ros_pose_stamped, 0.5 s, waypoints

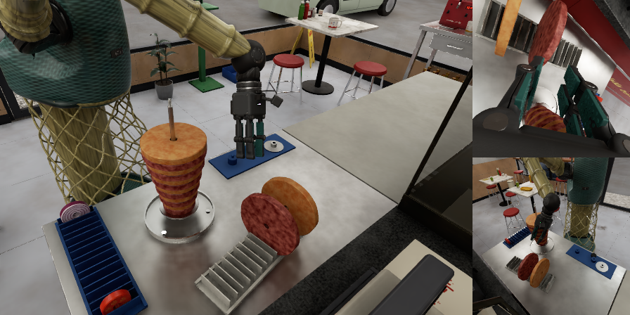R 871 -267 282, 26 -40 -88, -22 -91 35, 32. Camera 1090 -872 744, -31 73 -60, 90 42 5
pose: {position: {x: 0.8706, y: -0.2675, z: 0.2819}, orientation: {x: 0.965, y: -0.084, z: 0.153, w: 0.194}}
gripper: {position: 0.0323}

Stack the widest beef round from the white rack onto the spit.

pose: {position: {x: 0.9271, y: -0.3110, z: 0.2336}, orientation: {x: 0.979, y: -0.149, z: 0.140, w: 0.022}}
